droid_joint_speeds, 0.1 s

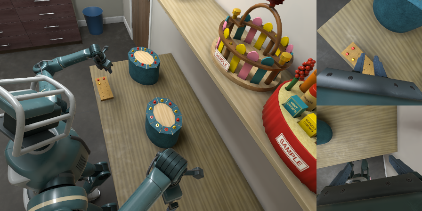R joints -14 140 38 92 -41 100 -151, 385 -288 413, 0 0 -100, 0 -100 0, 110. L joints 123 105 -110 106 -107 88 -143, 348 586 153, 27 20 -94, 60 -80 0, 26. Torso joints 345. Base. Camera 263 -437 1080, 26 56 -79, 94 -33 7

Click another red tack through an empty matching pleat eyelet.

[0.00, 0.00, 0.00, 0.00, 0.00, 0.00, 0.00, 0.00, -0.16, 0.23, -0.22, -0.36, -0.13, -0.49, -0.23, 0.76, 0.002, 0.000, 0.000, 0.00]
